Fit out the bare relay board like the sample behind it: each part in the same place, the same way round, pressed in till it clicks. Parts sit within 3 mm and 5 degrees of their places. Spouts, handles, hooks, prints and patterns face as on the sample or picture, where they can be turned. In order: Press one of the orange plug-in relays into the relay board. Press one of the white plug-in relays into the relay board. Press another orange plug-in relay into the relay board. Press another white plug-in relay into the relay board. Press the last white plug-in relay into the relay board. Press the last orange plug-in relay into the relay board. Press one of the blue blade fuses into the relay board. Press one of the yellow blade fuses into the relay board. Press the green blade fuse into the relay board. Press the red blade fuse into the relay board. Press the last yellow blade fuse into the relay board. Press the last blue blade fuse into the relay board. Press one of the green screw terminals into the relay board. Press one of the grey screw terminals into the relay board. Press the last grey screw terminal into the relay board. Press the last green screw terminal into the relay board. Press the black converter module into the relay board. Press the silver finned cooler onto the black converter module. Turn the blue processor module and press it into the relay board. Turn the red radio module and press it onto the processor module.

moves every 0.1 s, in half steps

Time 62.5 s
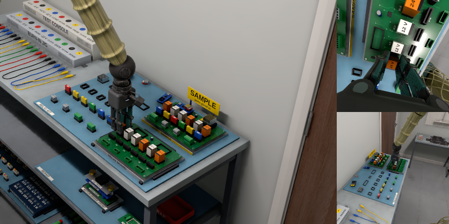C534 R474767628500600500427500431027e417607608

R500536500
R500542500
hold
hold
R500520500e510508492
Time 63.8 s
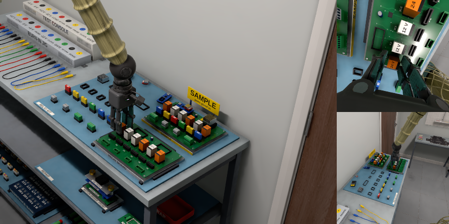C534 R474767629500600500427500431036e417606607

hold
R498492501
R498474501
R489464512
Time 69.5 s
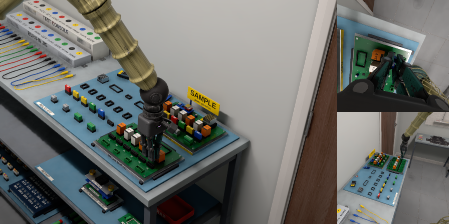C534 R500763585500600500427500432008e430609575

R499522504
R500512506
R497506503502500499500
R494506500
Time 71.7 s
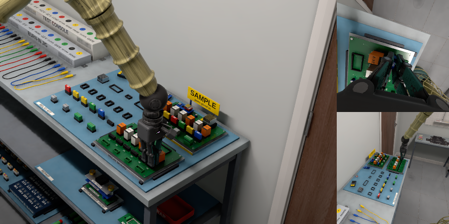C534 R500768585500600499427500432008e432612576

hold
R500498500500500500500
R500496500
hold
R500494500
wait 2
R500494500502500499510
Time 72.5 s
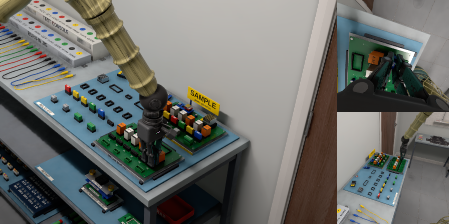C534 R500768585500600500427500432008e432612576

R500494500502500499508
hold
hold
R498496501
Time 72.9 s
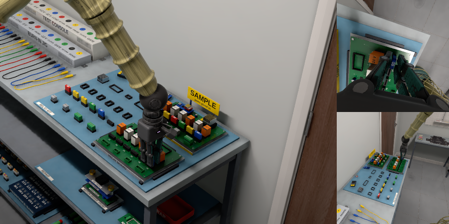C534 R501767585501600500427501432016e432611575

R498480501
R496466506
R484464522
R470470542500500500513
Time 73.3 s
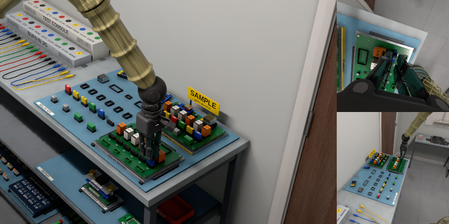C534 R498761588501600501427501432017e429607576

R453484567
R441494582
R436498590
R436498590
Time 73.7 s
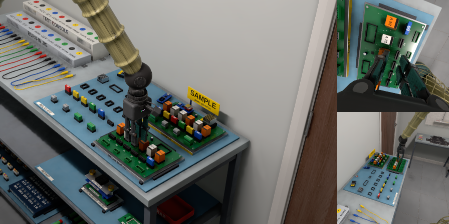C534 R486760605501600500427501432029e422603588

R436498590e468486560
R435498588e467488558
R438498589e465490559
R438500589e462492562
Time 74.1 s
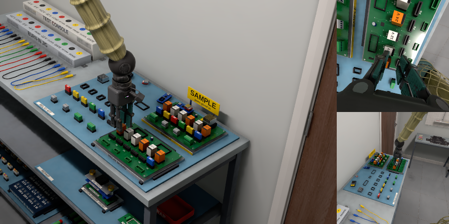C534 R472760624501600500427500432029e414600602

R438498589e460494561
R435498588e459496559
R436498590e457496559
R438500589e457498559
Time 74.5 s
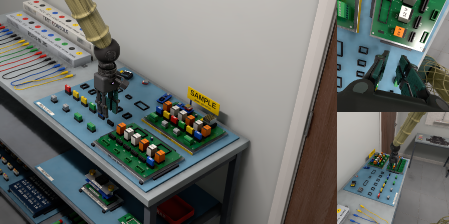C534 R459759643501600500427500432029e405599615

R437500587e455500558
R437500587e452502557
R435500588e451504555
R437500587500498500500e451504553
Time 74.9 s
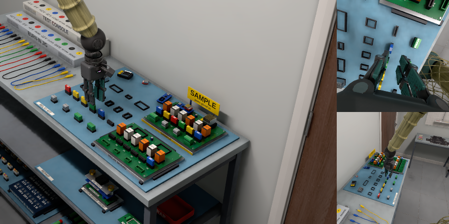C534 R445760662501600500427500432029e394599629

R442500584e452506551
R448502575
R457508559
R471512540
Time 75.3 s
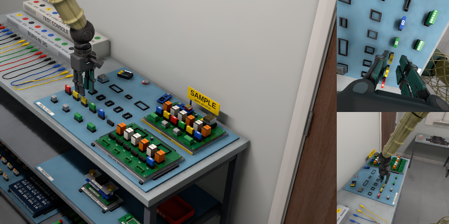C534 R434761677501600499427500431029e384601639

R486516522
R496518508
R500514500
hold
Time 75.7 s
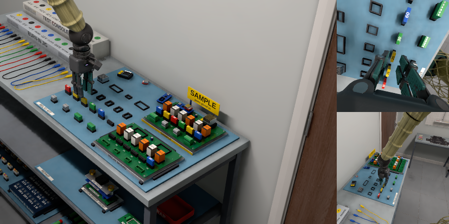C534 R433764678500600500427500431029e384604642

R500500500
hold
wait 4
R499500498
hold
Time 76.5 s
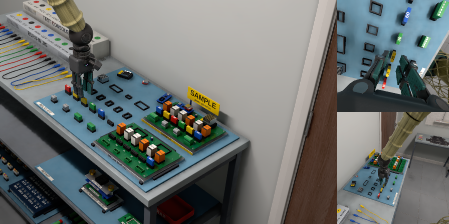C534 R433764678500600500427500431029e384604642

hold
R500502500
R500516500500498500500
R498532501
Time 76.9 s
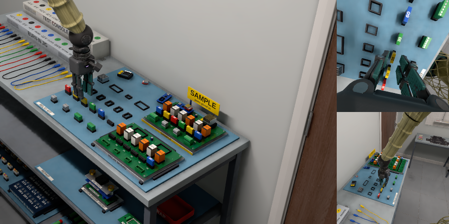C534 R433767678500600500428500431029e385605642

R498536501
R500530500
R499518498
R497510499
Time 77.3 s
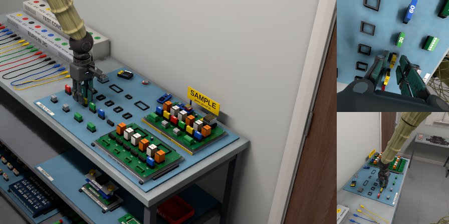C534 R433772678500600500428500431029e388609644

hold
hold
R500500500500500500471
hold
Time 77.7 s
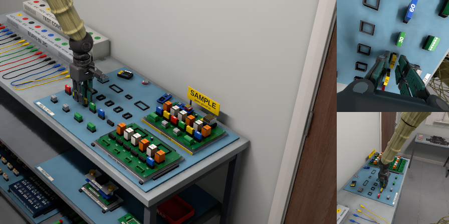C534 R433773678500600500428500431015e388609644

hold
hold
R500494500
R500474500
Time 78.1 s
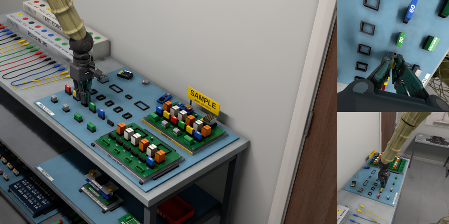C534 R433772678500600500428500431008e388609644

R499452498
R504436492
R511432483
R530448458
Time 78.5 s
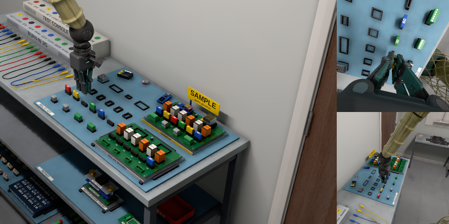C534 R434760677501600500428501431008e383601639

R546472431
R557490415
R563498408
R565500406e558496435
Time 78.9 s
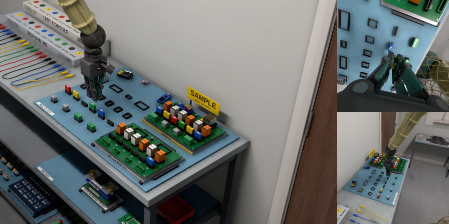C534 R446756660500600500428500431008e392597627

R563500406
R565498406
R565498406
R565500406
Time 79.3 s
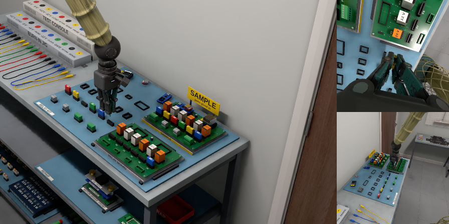C534 R462756637500600500428500431008e404596613

R563500406
R563500406
R563500406500502500500
R565500406
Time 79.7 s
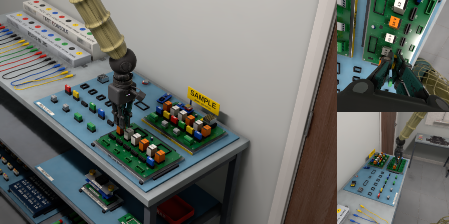C534 R476756617500600501428500431008e414598598

R565500406e538512432
R563500408e535512435
R557502415e532516440
R546508431497500499500e529518456
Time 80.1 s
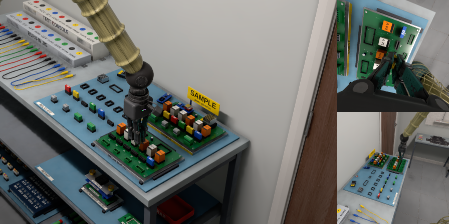C534 R490757598500600501427500431008e422601584

R532516451
R517520475
R506520492
R500512500
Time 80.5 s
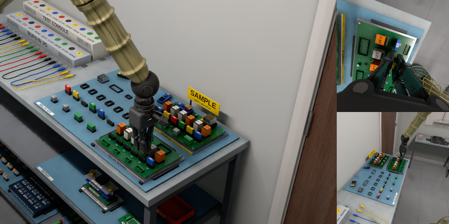C534 R493761593500600500427500431008e426605580

R496506501
R496502501
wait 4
R499498503
hold
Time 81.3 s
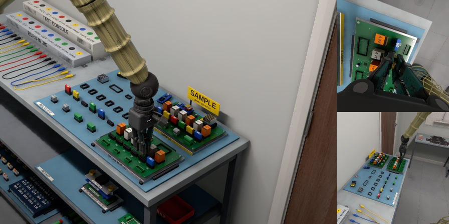C534 R493762593500600500427500431008e427605580

hold
hold
R498512501
R501524502
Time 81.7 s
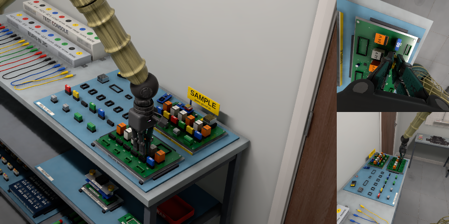C534 R493764593500600500427500431008e427606580

R501522504
R500510506
R495506504
R494506500
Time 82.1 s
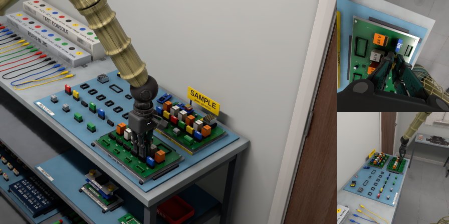C534 R493765593501600499427500431008e428608582

R497506497
R500508494
R503508497
R505508502
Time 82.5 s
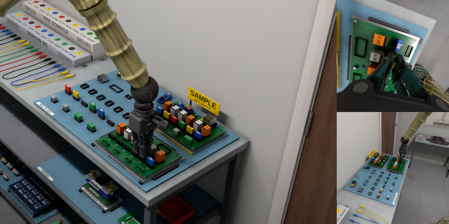C534 R493766593500600500427500431008e429608580

R501518504
R499530503
R498536501
R498538501
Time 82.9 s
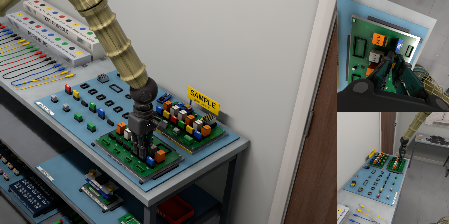C534 R493767593501600499427500431008e429609582

R500544500
R500544500
R500542500
hold
hold
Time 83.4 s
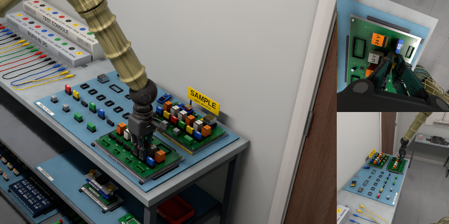C534 R493768593501600499427501431008e430610582

R500520500
R500500500
R501496502
R501494502503500501500
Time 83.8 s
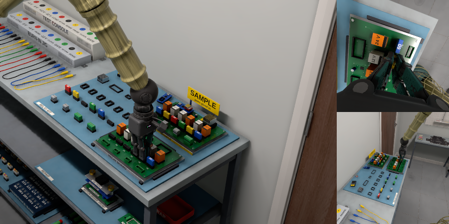C534 R493768593500600499427500431008e429609583

hold
hold
R499494503500500500510
R499494503500500500508
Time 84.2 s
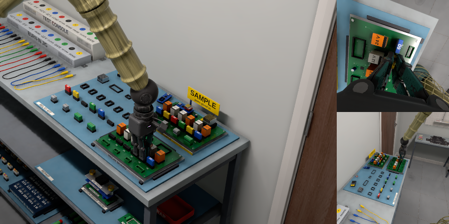C534 R493768593500600499427500432010e429609582

hold
hold
R499492498
R500474500
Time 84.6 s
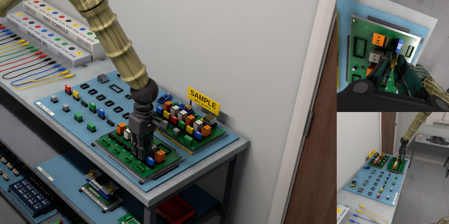C534 R493767593500600500427500432016e429608582

R491462511
R478464529
R465476552500500500513
R452488574
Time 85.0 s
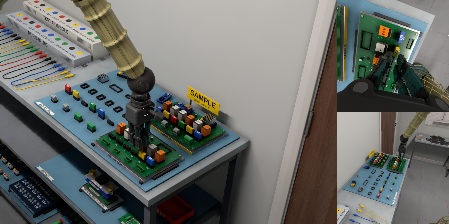C534 R489760599500600500427500431017e423603585

R443498587
R440498591e469488557
R438498591
R438498591
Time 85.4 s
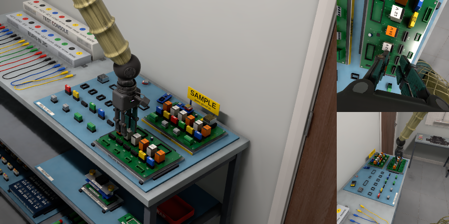C534 R477759618500600499427500432029e416600599

R439500593
R441500592
R440500591
R440498591
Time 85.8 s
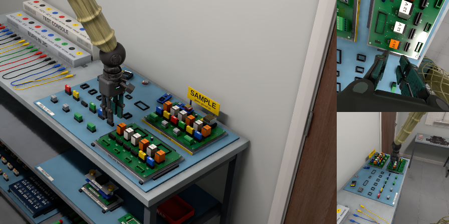C534 R464760637500600499427500432029e407599613

R440498591
R440500591502498499500
R442502588
R444502583e461506545
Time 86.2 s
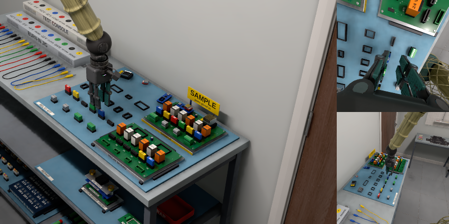C534 R451760656501600500428500431029e396599627

R453504571
R466510554
R480514532
R490518514
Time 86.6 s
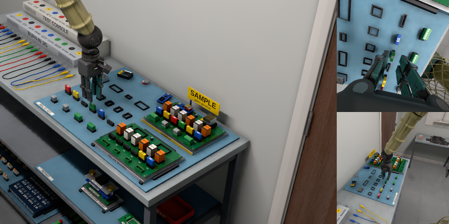C534 R443762668501600500428500431029e391602634

R497516503
R499510498
hold
R500500500
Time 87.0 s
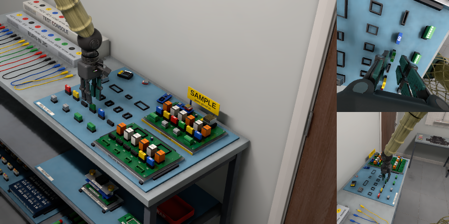C534 R442764669501600500428500431029e392603635

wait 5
R499500498
hold
R500500500
hold
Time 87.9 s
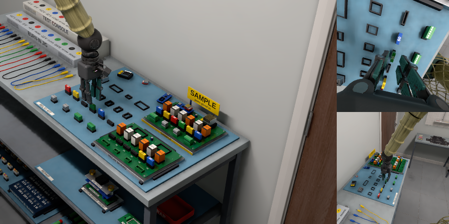C534 R442764669501600500428501431029e392603635

hold
R500516500
R500534500
R501538502
